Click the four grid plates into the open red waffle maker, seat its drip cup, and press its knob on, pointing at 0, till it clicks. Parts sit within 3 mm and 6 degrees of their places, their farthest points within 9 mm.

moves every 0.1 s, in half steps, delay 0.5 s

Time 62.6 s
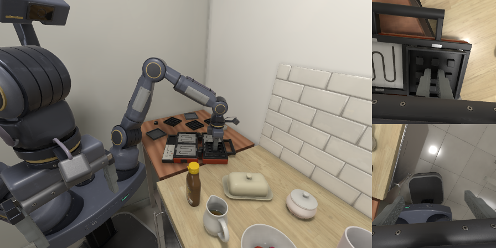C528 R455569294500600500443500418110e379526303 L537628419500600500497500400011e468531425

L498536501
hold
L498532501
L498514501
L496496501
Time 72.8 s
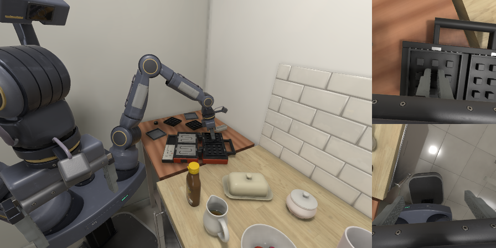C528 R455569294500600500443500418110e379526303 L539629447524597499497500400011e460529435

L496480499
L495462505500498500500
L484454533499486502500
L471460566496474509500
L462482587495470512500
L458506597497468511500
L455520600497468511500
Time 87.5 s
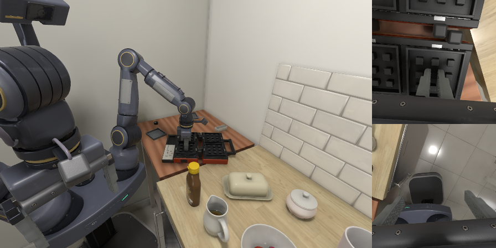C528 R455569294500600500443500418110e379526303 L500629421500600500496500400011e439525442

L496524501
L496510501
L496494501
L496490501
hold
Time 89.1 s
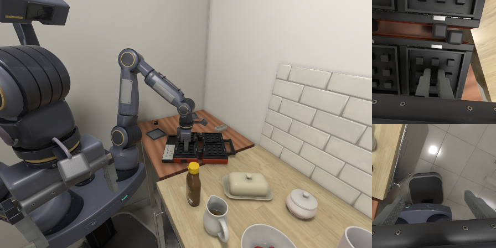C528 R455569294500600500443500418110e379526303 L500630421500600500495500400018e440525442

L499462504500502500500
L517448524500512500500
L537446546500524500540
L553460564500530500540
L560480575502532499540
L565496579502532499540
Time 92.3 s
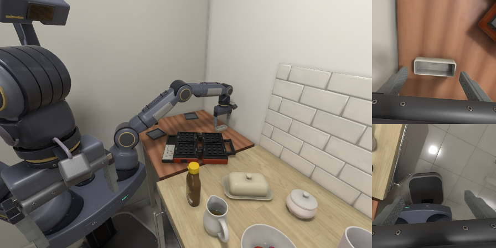C528 R455569294500600500443500418110e379526303 L558632490500600500412500452094e493561449

hold
L496498501500500500497
hold
hold
hold
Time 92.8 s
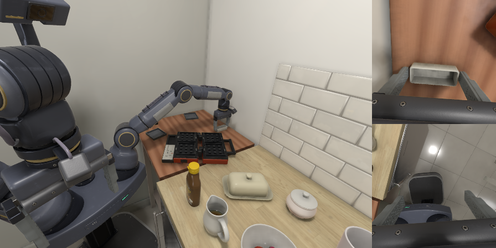C528 R455569294500600500443500418110e379526303 L558637490500600500413500451085e493562449

L493482496
L481464491500496500500
L457446479500486500500
L431440469500476500500
L416444459500470500500
L409454457500468500500
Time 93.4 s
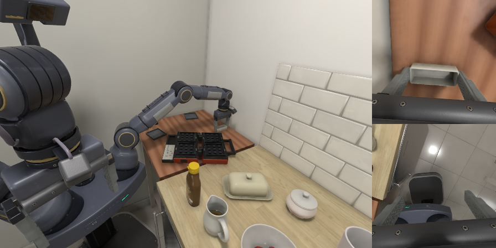C528 R455569294500600500443500418110e379526303 L558637490500600500413500451084e494562449

L407462455500468500500
L405468456500468500500
L407472455500468500500
L404472454500468500500
L405474456499468502500
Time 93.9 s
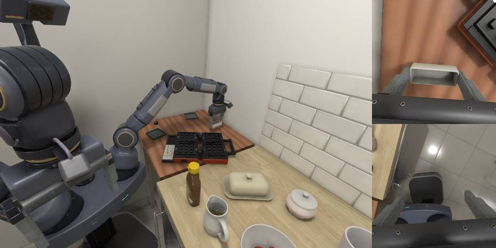C528 R455569294500600500443500418110e379526303 L546626483500600500421500439084e482545443

L404476454499468502500
L404480454500468500500
L402484452500468500500
L402490452499468502500
L404500454499468502500
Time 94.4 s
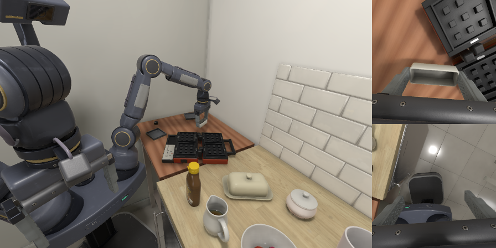C528 R455569294500600500443500418110e379526303 L521617471501600501443501418084e456528439

L409520457500468500500
L419540462500468500500
L443554472499472502500
L471556485499480502500
L488536495500488500500
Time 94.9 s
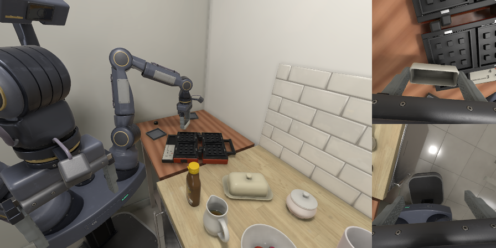C528 R455569294500600500443500418110e379526303 L496613459501600500469501405084e426525441

L496512499
hold
hold
hold
hold
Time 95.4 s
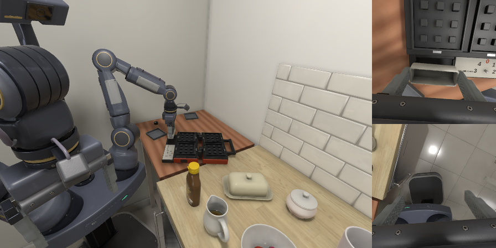C528 R455569294500600500443500418110e379526303 L479624450500600500494500400084e413525439

hold
L501500502
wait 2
L498498501
hold
L496506501
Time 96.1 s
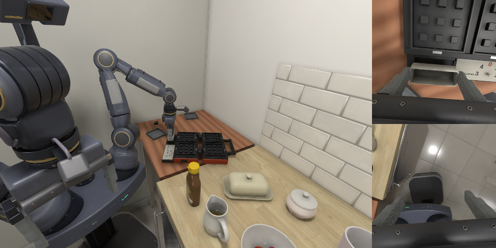C528 R455569294500600500443500418110e379526303 L479626450501600500496501400084e413525439

L496522501498500501500
L496530501
L498526501
L498520501
L498518501
L498514501
L498506501
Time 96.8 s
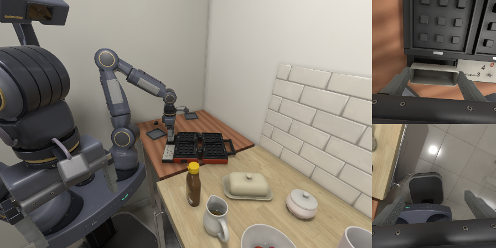C528 R455569294500600500443500418110e379526303 L479628450500600500496500400084e415525439

hold
hold
L498500501500500500510
hold
hold
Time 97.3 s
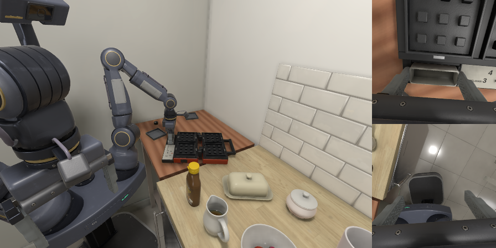C528 R455569294500600500443500418110e379526303 L479634450500600500496500400084e420524439

hold
hold
L498498501
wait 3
L497482503
L492464510
L479454535499494498500
L465456560501488496460
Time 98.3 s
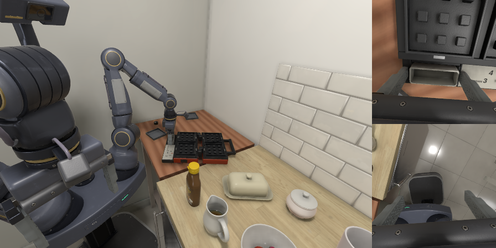C528 R455569294500600500443500418110e379526303 L479634450500600500496500400094e420524439

L457472576501484496460
L453488586501482496460
L452502588501482496500
L450510589503482495500
L451514586503484495460
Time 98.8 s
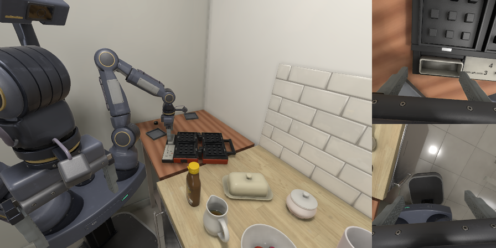C528 R455569294500600500443500418110e379526303 L476627455501600500499500400094e414525438

L453514586501484496471
L452512590501484496500
L452512588503484497500
L451512586503482497500
L452512584503482495500e501514541
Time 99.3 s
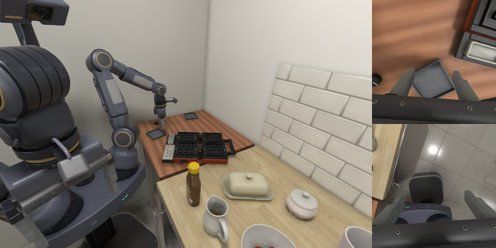C528 R455569294500600500443500418110e379526303 L464625477506600501515500401061e407526436

L460510573501486496500
L466510559501488498500
L480506532
hold
L498498501
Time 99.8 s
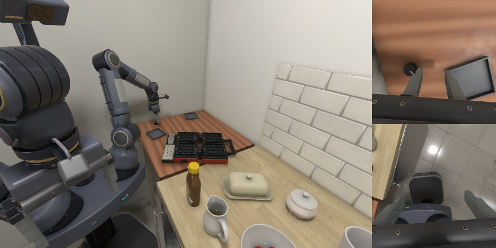C528 R455569294500600500443500418110e379526303 L451629500510599503530500405039e412527442

hold
L500502500
L503518497
L505536495502498499500
L505538496
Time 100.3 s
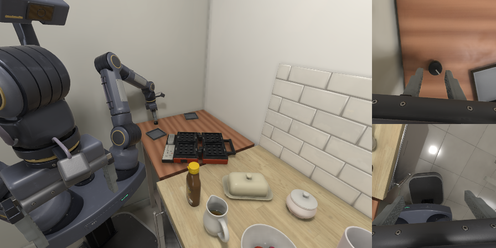C528 R455569294500600500443500418110e379526303 L445631511511599504536499407039e410530450

L501530498500500500461
L500516500
L498506501
hold
hold
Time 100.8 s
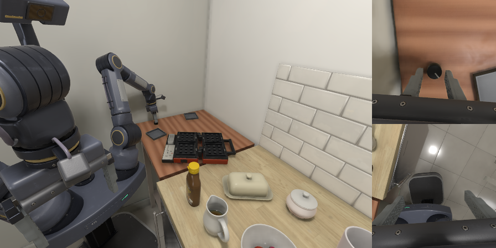C528 R455569294500600500443500418110e379526303 L446636510511599505537500407039e410531451

hold
hold
hold
L503486487
L507472473502496499500
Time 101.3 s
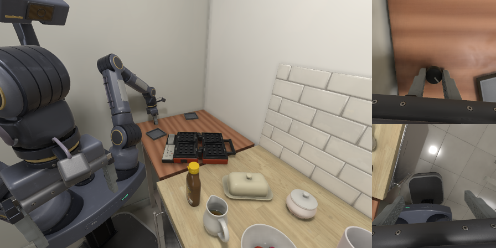C528 R455569294500600500443500418110e379526303 L446639510511599504537500407028e410532454

L513468457500484500500
L516474446499470498500
L517482441499462498500
L517486441500462500500
L517488441498462501500
L518488439498462499500
L518490439499462498500
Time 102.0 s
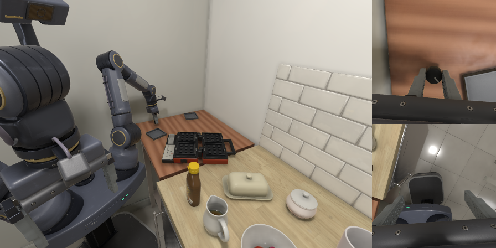C528 R455569294500600500443500418110e379526303 L448634504511599506544501410028e413528447

L518490439500462500500
L518492439500462500500
L519492441499462498500
L520492438499460498500
L518492439498460501500
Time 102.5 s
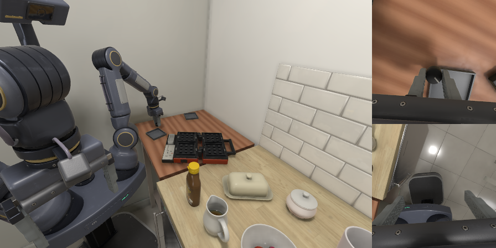C528 R455569294500600500443500418110e379526303 L453631488508599509573500432028e417523432

L518494439498460501500
L519494441499462498500
L519496441499462498500
L518494439499460498500
L519496441498462499500
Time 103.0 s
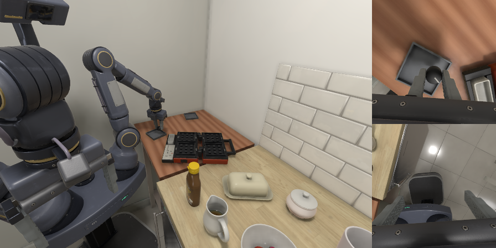C528 R455569294500600500443500418110e379526303 L459629472504599512592501462028e414522421

L518496439498460499500
L519496441498462501500
L518494439500462500500
L519494441499460498500
L518496439498460499500
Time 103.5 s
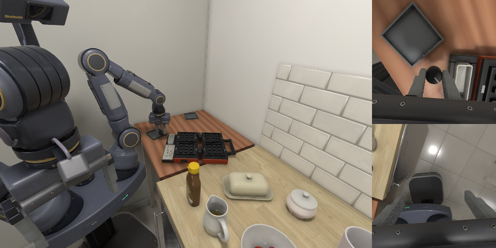C528 R455569294500600500443500418110e379526303 L464627455500599513600500497028e413522414

L518496439498460499500
L518496439500460500500
L519494441500462500500
L520496443498462499500
L515496450498466499500
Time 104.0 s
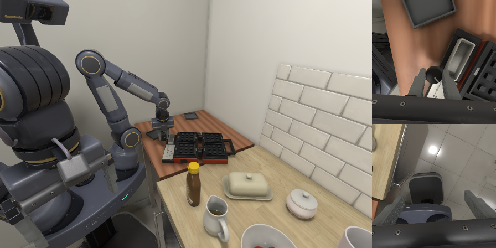C528 R455569294500600500443500418110e379526303 L469626439496599512595500532028e413522409

L512496459498474499500
L506496478499486498500
L500498494500494500500
hold
L499500502
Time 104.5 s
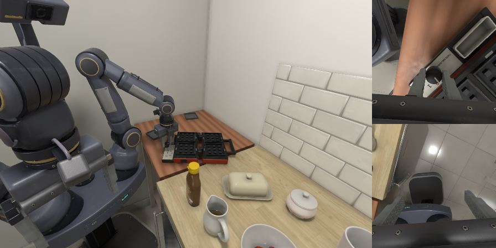C528 R455569294500600500443500418110e379526303 L475626423492599510578500563028e416522406

hold
hold
hold
L499500502
hold
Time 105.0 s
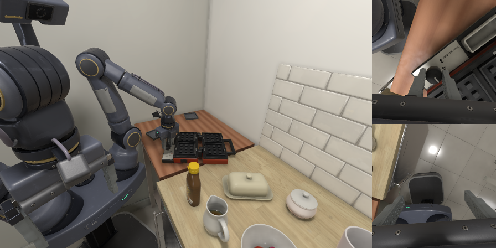C528 R455569294500600500443500418110e379526303 L476625419491599509571500570028e418522404

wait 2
L496512501499500498500
L494524502
L497526503
L499522502
L498520501
L498518501
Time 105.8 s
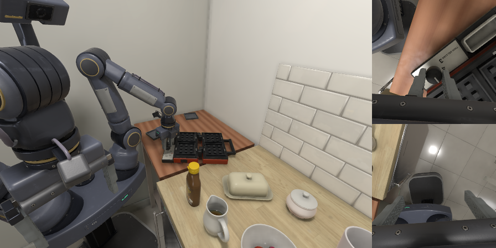C528 R455569294500600500443500418110e379526303 L476625419491599509572500570028e418522404

L498512501
L498504501498500501500
hold
hold
L498508501
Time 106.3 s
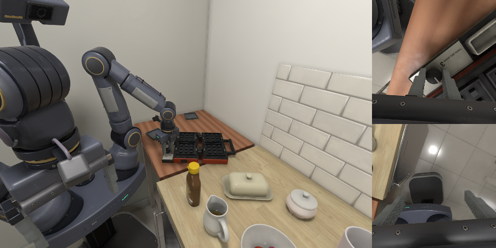C528 R455569294500600500443500418110e379526303 L476631419492599509572500570028e422521406

L498514501
L496518501
L497522503
L497522503
L497516503
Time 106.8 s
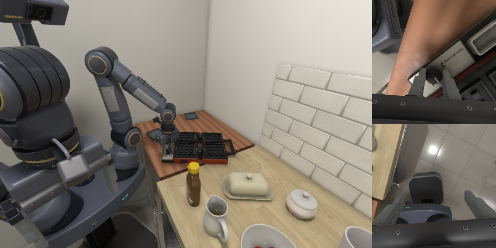C528 R455569294500600500443500418110e379526303 L476633419492599508572500570028e424521407

L497510503
L496504501
hold
hold
hold
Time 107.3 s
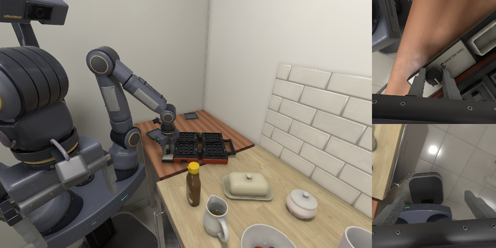C528 R455569294500600500443500418110e379526303 L476634419492599508572500570029e426521408

L497498503
L497494503
hold
L496496501
hold
hold
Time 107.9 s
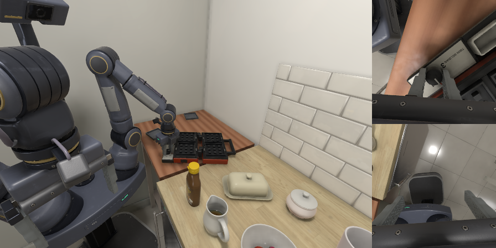C528 R455569294500600500443500418110e379526303 L476634419492599508572500570028e425521408

L498496501
L498494501
hold
hold
hold
L496504501500500500511
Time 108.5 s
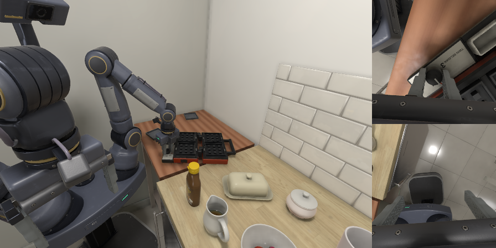C528 R455569294500600500443500418110e379526303 L476633419492599508572500570028e424521408

L496508501
hold
hold
hold
hold
hold
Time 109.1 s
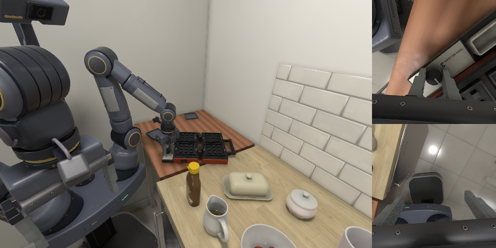C528 R455569294500600500443500418110e379526303 L476633419492599508572500570028e424521407

L501486502
L501474502499500498500
L500472500491498490500
L499480498483498484500
L500488500486498487500
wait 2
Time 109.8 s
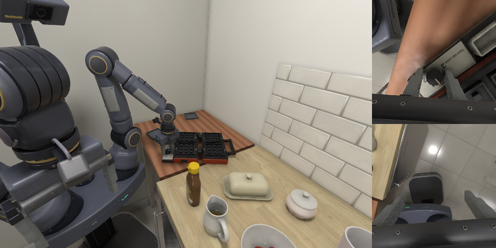C528 R455569294500600500443500418110e379526303 L476633420492599508572500570039e424521407

L498500501500500500461
hold
hold
hold
hold
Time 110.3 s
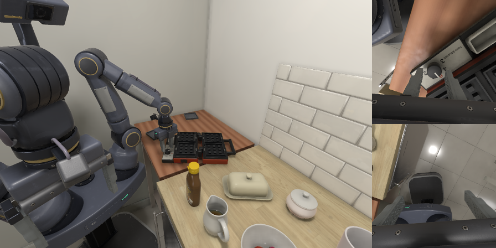C528 R455569294500600500443500418110e379526303 L476628419500600499571500571039e415522406

hold
L499500502
L499508502
L498514501
L498510501
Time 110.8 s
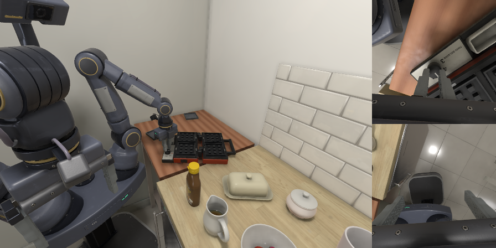C528 R455569294500600500443500418110e379526303 L476628419500600499571500571009e415522406

hold
hold
L498510501
L498516501
L498522501500500500500
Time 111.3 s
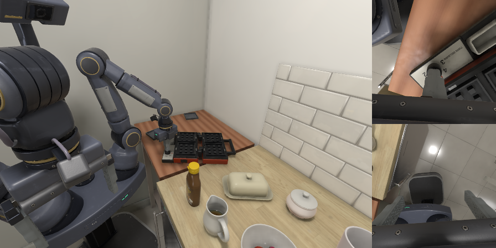C528 R455569294500600500443500418110e379526303 L476630419500600499571500571000e417522407

L498526501
hold
L499524502
L499512502
L499504502
L498502501
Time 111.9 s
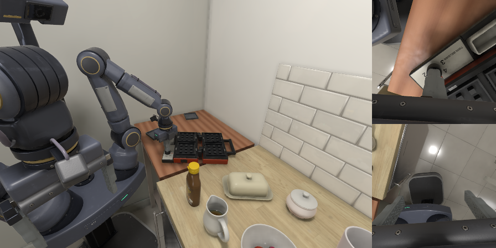C528 R455569294500600500443500418110e379526303 L476630419501600500571500571000e417521407

hold
hold
hold
L498484501
L498462501
